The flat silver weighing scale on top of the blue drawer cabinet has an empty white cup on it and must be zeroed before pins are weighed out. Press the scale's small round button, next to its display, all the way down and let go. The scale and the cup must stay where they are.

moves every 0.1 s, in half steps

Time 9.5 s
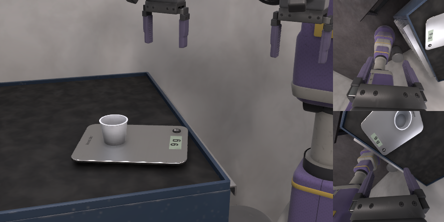C522 R499550459500600500414500550068e504515514 L554548424500600500414500550068e604510398

R504498502500500500460 L504498502
R506510500498504502460
R510530498496510504460
R514552494494518506460 L504500500
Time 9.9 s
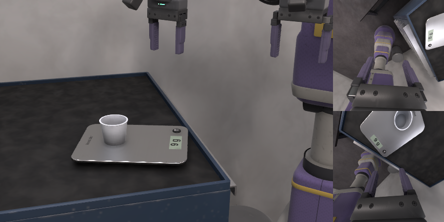C522 R500555459498600498417500555041e504517515 L554548424500600500414500550068e604510398

R516570494492524506460
R516582494492526508466
R514588494490528510500
R512584496490528510500
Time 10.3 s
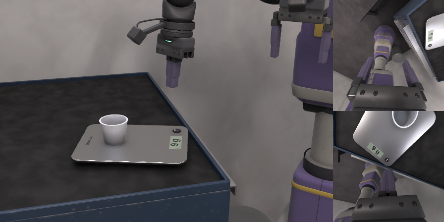C522 R502574457491599493430499571000e504521516 L554548424500600500414500550068e604510398

R510578498490526508500
R508566498492524506500e496504484
R506552498494518506500e494508484 Le496504500
R504538500496514504500e496508486 Le498502500
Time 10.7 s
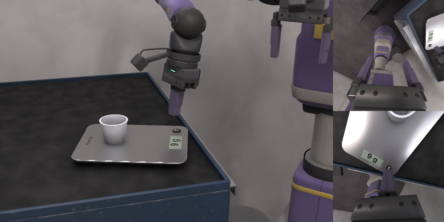C522 R503588456485598490442499581000e503523514 L554548424500600500414500550068e604510398

R504526500496510502500
R504516500
hold
R502498502500500502500
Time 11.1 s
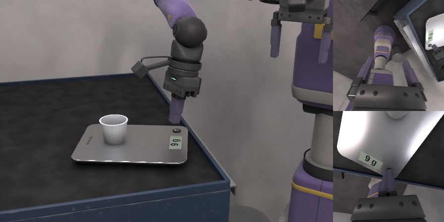C522 R503591456484598489445500583000e503523513 L554548424500600500414500550068e604510398

hold
hold
R504502500
R504506502
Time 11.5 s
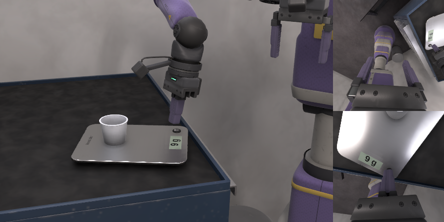C522 R503591456483598489445500583000e503523512 L554548424500600500414500550068e604510398

R504508502
R504510502500502500500
R504510502
R504508502
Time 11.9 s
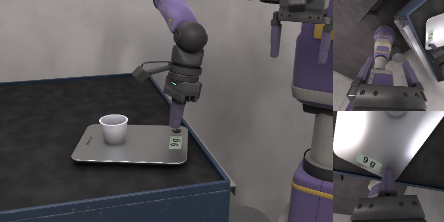C522 R503594456483598489446500584000e502523511 L554548424500600500414500550068e604510398

R504508502
R502508502
R502506500e502506498
R502504500
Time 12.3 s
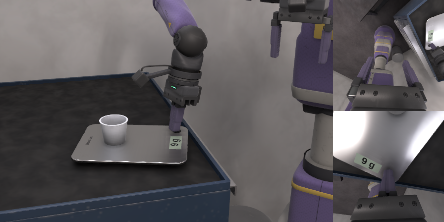C522 R503596456483598489446500584000e502524511 L554548424500600500414500550068e604510398

R504504502
hold
R504504502
R504504502
R504504502
R504506502
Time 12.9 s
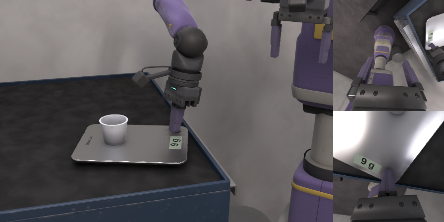C522 R503596456483598489446500584000e502525511 L554548424500600500414500550068e604510398

R502498502
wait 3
R504500502
hold
R504498502
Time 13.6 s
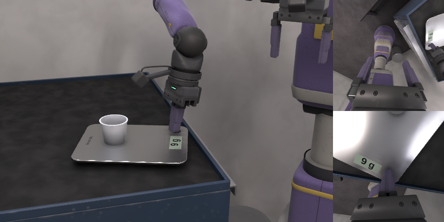C522 R503596456483598489446500584000e502525511 L554548424500600500414500550068e603510398

R506484502
R506466504
R512442508
R522424512498500500540
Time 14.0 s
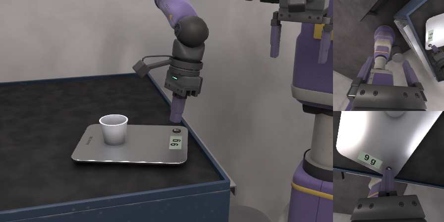C522 R504589457483598489446500584000e504524515 L554548424500600500414500550068e604510398

R532422520500500500540
R536430524500500500540
R526454516500500500540
R512482506502500500540
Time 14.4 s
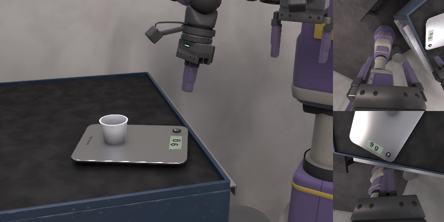C522 R510575461483598488446501584002e507524521 L554548424500600500414500550068e604510398

R504496502502500500540
R504498500500500500540
R504498502500500500537
hold
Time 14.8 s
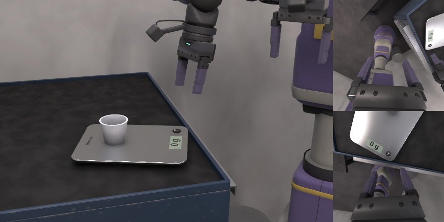C522 R510574461483598489445500584059e506524521 L554548424500600500414500550068e604510398

hold
hold
hold
hold
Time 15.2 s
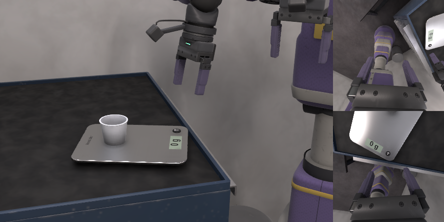C522 R510574461483598489446500584068e506524521 L554548424500600500414500550068e604510398

R504498500
hold
hold
hold
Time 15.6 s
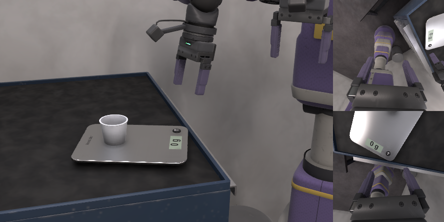C522 R511574461483598489446500584068e506524521 L554548424500600500414500550068e604510398

done
